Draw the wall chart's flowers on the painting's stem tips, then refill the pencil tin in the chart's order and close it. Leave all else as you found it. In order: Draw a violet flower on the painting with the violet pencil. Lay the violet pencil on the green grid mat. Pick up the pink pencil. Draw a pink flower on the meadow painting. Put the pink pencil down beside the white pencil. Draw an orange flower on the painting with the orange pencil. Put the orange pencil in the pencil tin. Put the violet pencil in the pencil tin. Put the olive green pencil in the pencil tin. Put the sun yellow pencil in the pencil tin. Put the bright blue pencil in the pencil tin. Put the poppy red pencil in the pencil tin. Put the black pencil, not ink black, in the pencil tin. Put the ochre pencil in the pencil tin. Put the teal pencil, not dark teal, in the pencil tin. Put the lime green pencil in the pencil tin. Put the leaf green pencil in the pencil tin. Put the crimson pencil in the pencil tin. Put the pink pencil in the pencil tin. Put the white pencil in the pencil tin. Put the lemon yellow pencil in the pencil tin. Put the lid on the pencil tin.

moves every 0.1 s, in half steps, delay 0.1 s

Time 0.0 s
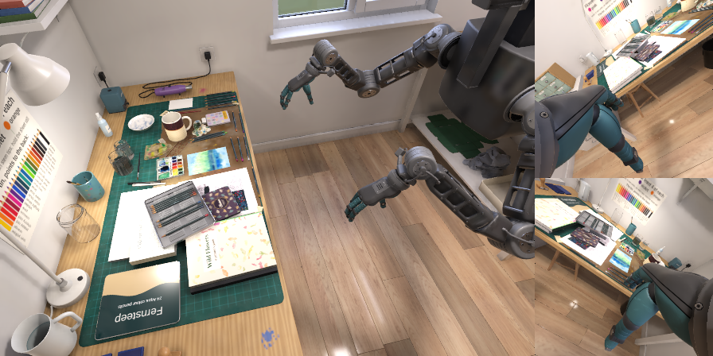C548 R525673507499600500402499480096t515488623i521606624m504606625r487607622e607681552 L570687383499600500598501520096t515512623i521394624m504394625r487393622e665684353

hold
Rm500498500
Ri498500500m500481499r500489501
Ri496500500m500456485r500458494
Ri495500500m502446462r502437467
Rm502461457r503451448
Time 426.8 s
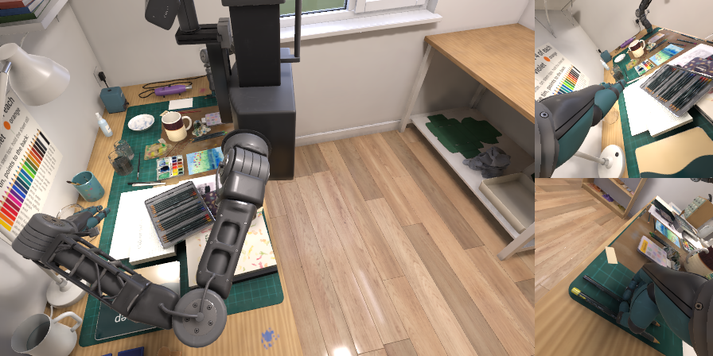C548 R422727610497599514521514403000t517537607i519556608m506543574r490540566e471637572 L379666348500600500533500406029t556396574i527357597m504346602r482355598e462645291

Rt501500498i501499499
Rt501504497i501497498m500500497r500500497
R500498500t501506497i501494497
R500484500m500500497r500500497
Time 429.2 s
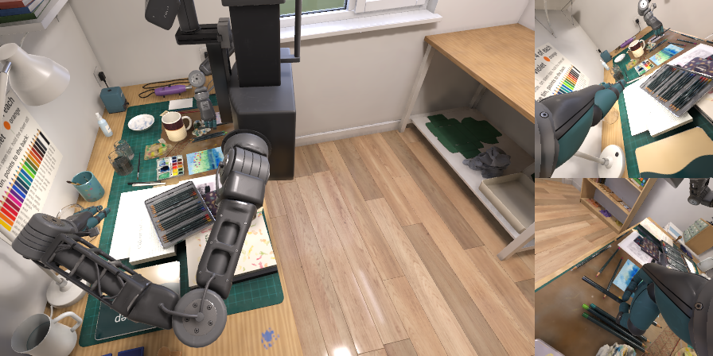C548 R428708510497600508535508407000t518535606i519554608m507545562r490543556e483619573 L379666348500600500533500406029t556396574i527357597m504346602r482355598e462645291

R486492387496494499500
R480490388496494499500
R475490391496494499500
R469490391496494501500e414596467
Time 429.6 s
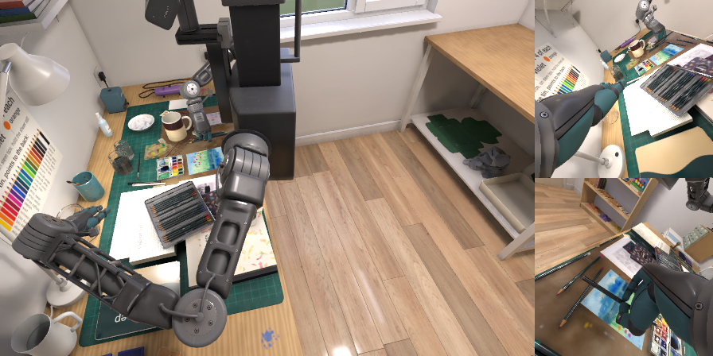C548 R424706487497600505539506408000t518535606i519554608m507545562r490543556e469638572 L379666348500600500533500406029t556396574i527357597m504346602r482355598e462645291

R465490392498494500500e406590454
R461490395498492498500e402582442
R458490397496492499500
R454490398496494499500
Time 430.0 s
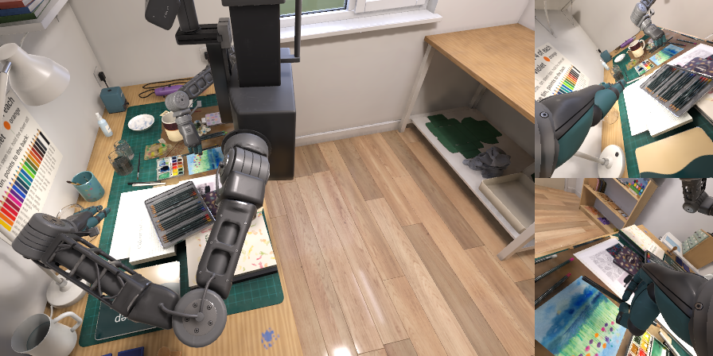C548 R417705467498600504544505410000t518535606i519554608m507545562r490543556e448656560 L379666348500600500533500406029t556396574i527357597m504346602r482355598e462645291

R452490398496494501500
R450492399496492501500
R448494401498492500500
R448496401498494498500
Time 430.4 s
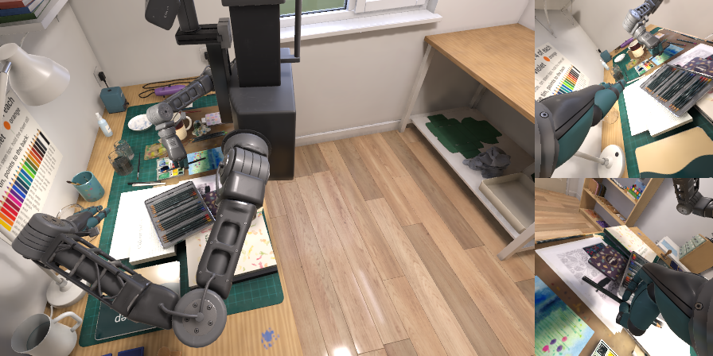C548 R406703446498600502548502412000t518535606i519554608m507545562r490543556e431665541 L379666348500600500533500406029t556396574i527357597m504346602r482355598e462645291

R450500402498494498500
R459512417496494501500
R468522436
R483530466498498500500
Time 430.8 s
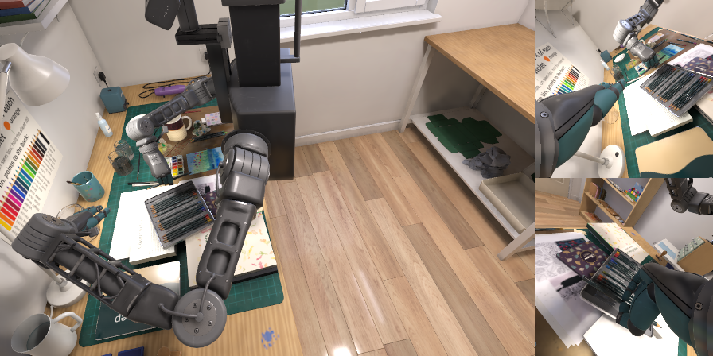C548 R396704425499600500552501415000t518535606i519554608m507545562r490543556e420669524 L379666348500600500533500406029t556396574i527357597m504346602r482355598e462645291

R494530489
R500520502
hold
hold
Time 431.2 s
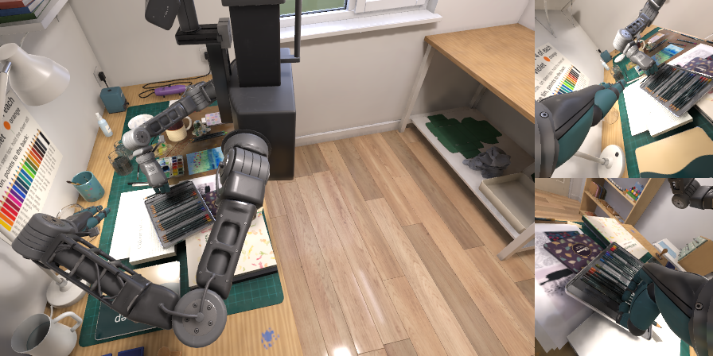C548 R395709424499600500553500415000t518535606i519554608m507545562r490543556e421670522 L379666348500600500533500406029t556396574i527357597m504346602r482355598e462645291

hold
R500502500
R500506500
R500508500
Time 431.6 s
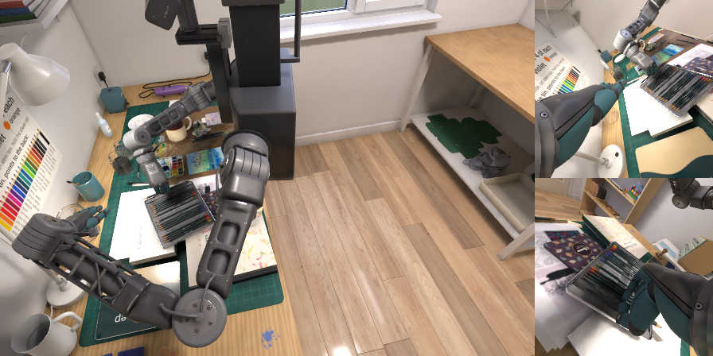C548 R395709424499600499553500415000t518535606i519554608m507545562r490543556e421670522 L379666348500600500533500406029t556396574i527357597m504346602r482355598e462645291

R502510500500498502500
R502510502
R500510502
R500510500
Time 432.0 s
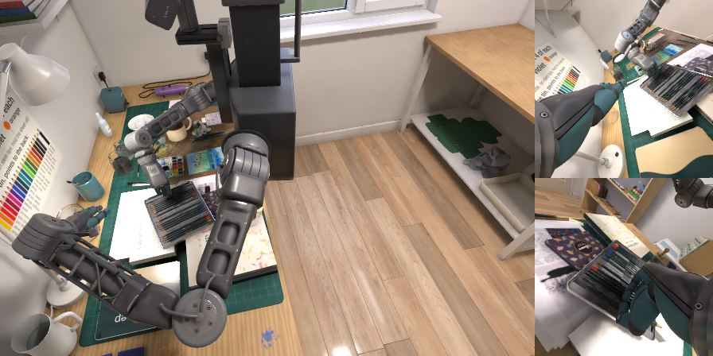C548 R395711424498600499553501415000t518535606i519554608m507545562r490543556e421671522 L379666348500600500533500406029t556396574i527357597m504346602r482355598e462645291

R500510500
R500508500
R500508500
R500508500
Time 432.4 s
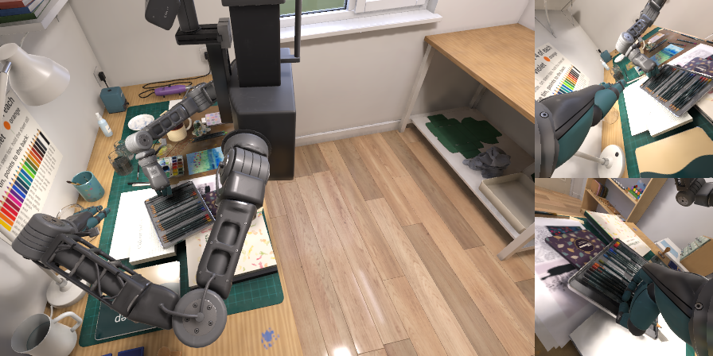C548 R395713424498600500553501415000t518535606i519554608m507545562r490543556e422671522 L379666348500600500533500406029t556396574i527357597m504346602r482355598e462645291

R500508500
R500508500
R500508500
R500508500t500506497
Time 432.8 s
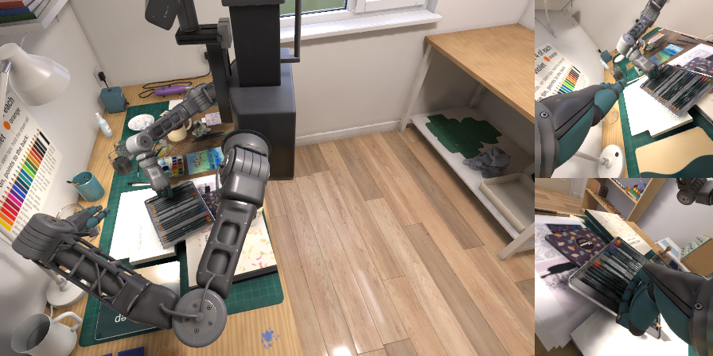C548 R395715424498600500553501415000t518535606i519554608m507545562r490543556e422672522 L379666348500600500533500406029t556396574i527357597m504346602r482355598e462645291

R500506500
R500506500
R500500500
hold
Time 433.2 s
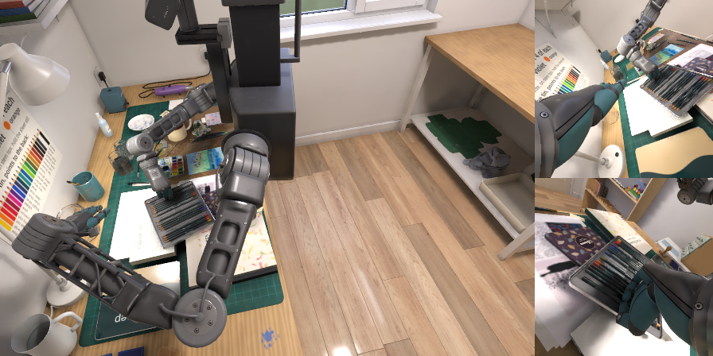C548 R395715424498600499553501415000t517535606i519554607m507545562r490543556e422672522 L379666348500600500533500406029t556396574i527357597m504346602r482355598e462645291

hold
hold
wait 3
R500498500
hold
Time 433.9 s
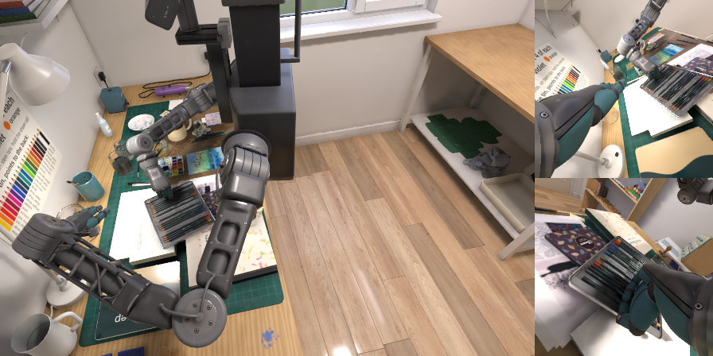C548 R395715424498600499553501415000t517535606i519554608m507545562r490543556e422672522 L379666348500600500533500406029t556396574i527357597m504346602r482355598e462645291

hold
hold
Rt500503499i501497499
Rt499500500i500499500
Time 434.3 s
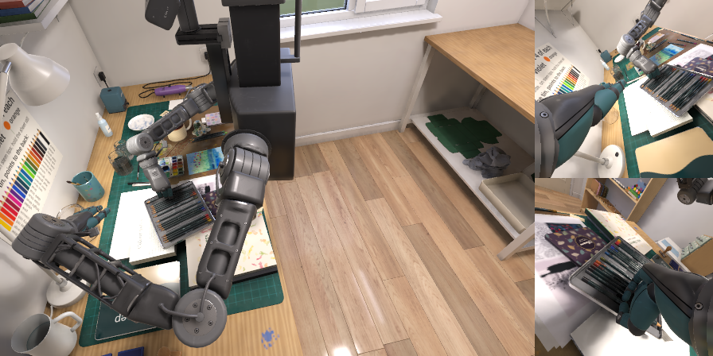C548 R395715424498600500553501415000t517536606i519554608m507545562r490543556e422672522 L379666348500600500533500406029t556396574i527357597m504346602r482355598e462645291

Rt500498500i500502500
Rt500495500i499505499
Ri499507500m500500501r500500501
Rt500499500m500499506r500498505
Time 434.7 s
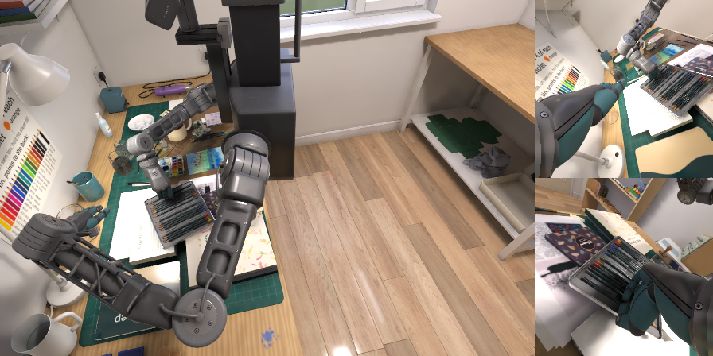C548 R395715424498600500553501415005t517531606i518559607m507544563r490543557e422672522 L379666348500600500533500406029t556396574i527357597m504346602r482355598e462645291

Rr500499505
Ri499503500r500499504
Rm500500502
Ri500502500
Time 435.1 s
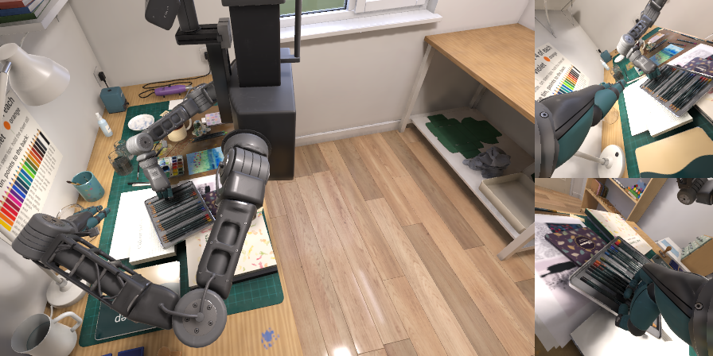C548 R395715424498600499553501415005t517533606i518563607m507544569r490541562e422672522 L379666348500600500533500406029t556396574i527357597m504346602r482355598e462645291

Ri500500501
hold
hold
Lt503502501i500501501m500501501
Lt518519512i496509510m499523517r500509508
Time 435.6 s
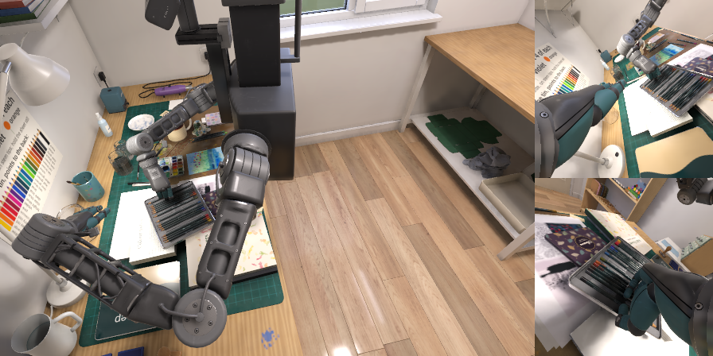C548 R395715424498600499553501415005t517532606i518562608m507544569r490541562e422672522 L379666348500600500533500406029t556396574i527357597m504346602r482355598e462645291

Lt521547530i492518517m499571521r502545523
Ri500499500 Lt499575543i490527520m501599488r506588506
Lt456588539i493526516m503578458r507589461
Lt446569520i497519510m502535457r505553451
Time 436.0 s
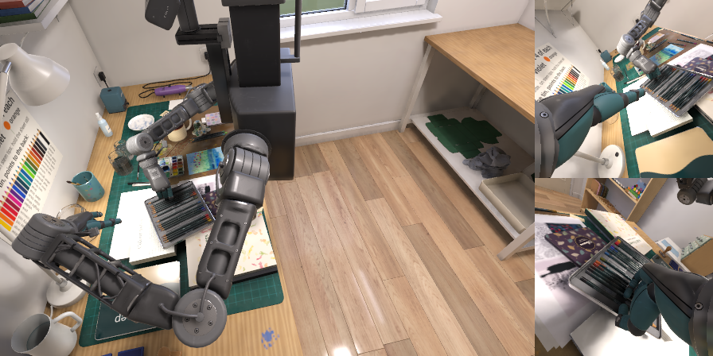C548 R395715424498600499553501415005t517532606i518562608m507544569r490541562e422672522 L379666348500600500533500406031t571456613i517380617m504439610r487429615e462645291

Lt458536505m501508480r502514468
Lt482518497m500502493
Lt490508498m500500495r500500494
hold
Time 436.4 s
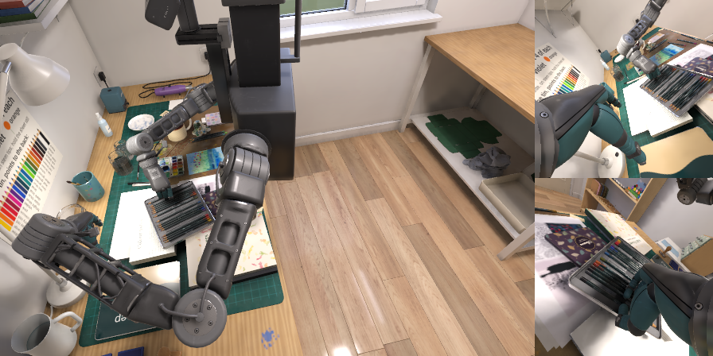C548 R395715424498600499553501415005t517532606i518561608m507544569r490541562e422672522 L379666348500600500533500406069t520509624i516394624m506457577r490461571e462645291

Ri500501500
hold
hold
Ri500500501
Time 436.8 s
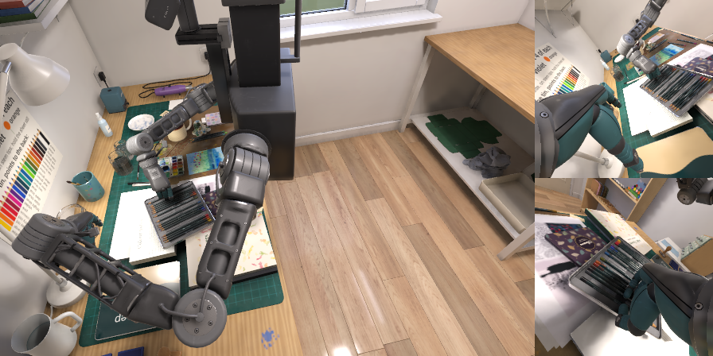C548 R395715424498600499553501415005t517533606i518562607m507544569r490541562e422672522 L379666348500600500533500406072t515512623i516394624m506456574r490460567e462645291

R500496500 L505502503500502500500t500485502i499515502
R500486502 L514508514500508500500t500483499i499518499
R499474508500502500500 L529514530500514500500t500485497i500515496
R496464527500508500500m500500503r500499502 L546522546500522500500t500490491i501513484
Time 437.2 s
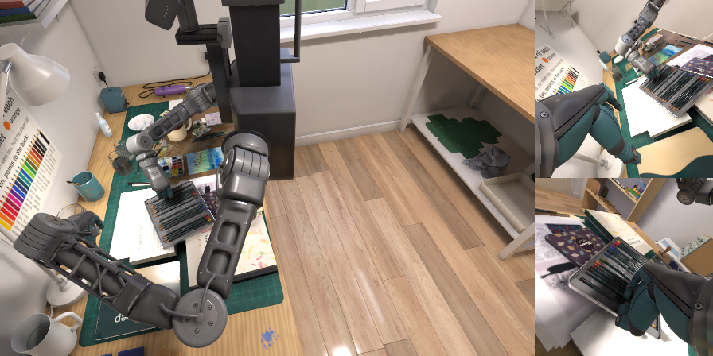C548 R395712425498600499553501415005t517533606i518562608m507544569r490541562e422671523 L382668351500600500528500404046t515495623i515412623m506456574r490460567e463645291

R493460544500514500500i500500499m500500504r500499503 L558530560500528500500t500489485i501511485
R489460558500516500500r500500503 L567534568502534500500t501490486i501510489
R489462562500518498500m500500502r500500502 L570536572502536500500t501489491i501509496
R488462565500520498500 L570536572500536498500t501490497i501511499
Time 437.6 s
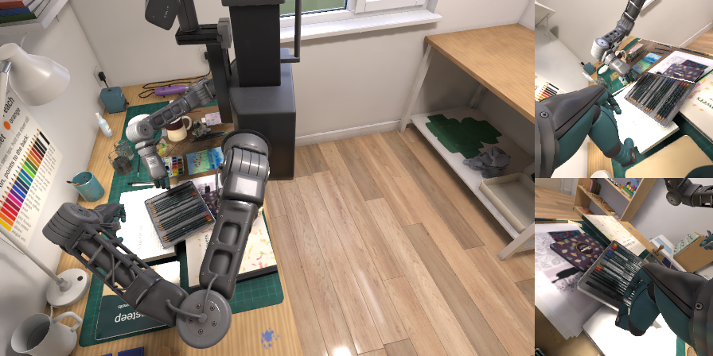C548 R394705434498600500544501410005t517533606i518562608m507543573r490540565e426668533 L393674363499600500509500400027t516484608i516425608m506456574r490460567e465647291

R488464567500520500500 L572536574500536498500t501488499i501511500
R488466567500518500500 L572536574502536500500i501505500
R488466567500518498500 L572536572502536500500i501504500
R488466565500520498500 L572536572500536498500t500497500i500501500
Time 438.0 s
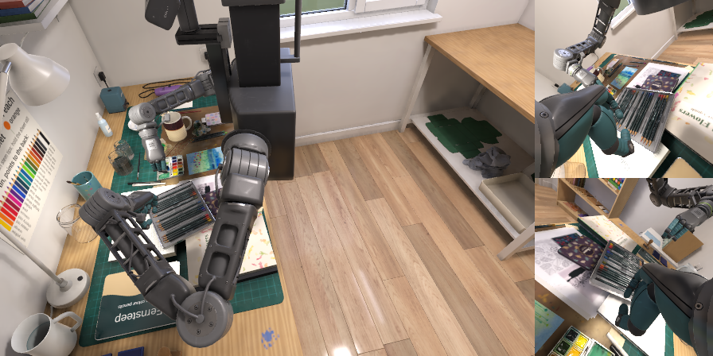C548 R391697448498600499531500405005t517533606i518562607m507543574r490540566e432663544 L408682378499600500483500402009t517471606i518436608m506456574r490460567e462655295

R486466567502520500500m500500501 L570534574500536500500t499505500i500504499m500500499r500500499
R488466567502520500500 L570536574500536500500t500504500i500501500m501500500
R488466567500520500500 L572536572500536500500t500501500
R488468567500520500500 L572536572500536498500t501496499i501502499m500500499r500500499
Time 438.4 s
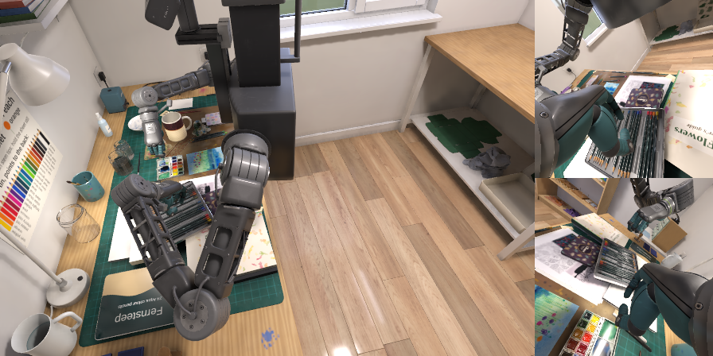C548 R389690462499600500517500401005t517533606i518562607m507543574r490540566e439657554 L423689393500600500457499410011t517473606i518438607m507456574r490460566e456667303

R488468569500520498500e537460541 L572534574502536498500t500498500i499500500m499500500r500500501
R488468569500520498500 L572536574502536500500i500501500r500500501
R488466567500520500500 L572536572500536500500t500497499i500503499m500500499r500500499
R488468567500520500500 L572536572500536500500t500499500i500500501m500500501r500499500
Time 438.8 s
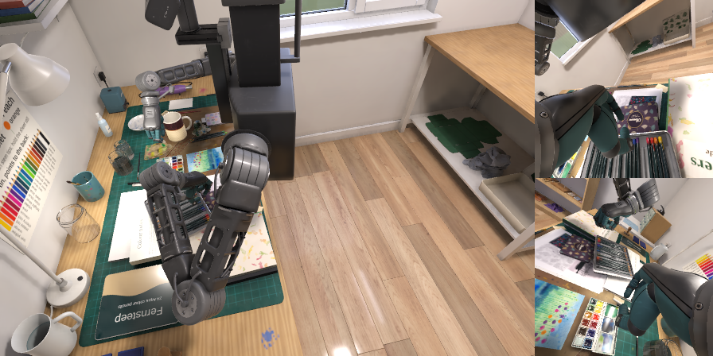C548 R386683476499600500502500400005t517533606i518562607m507543574r490540566e448649562 L439697409500600500435500424007t517470606i518439607m506457574r490460566e449679316

R488468567500520500500 L572536572500534500500t500497499i500502499m501500500r500500499
R486468569500520500500 L572536572500534500500t500499501i500498501m500500501r500500501
R488466569500518500500 L572536572500536500500
R488468569500518500500 L572536572502536500500
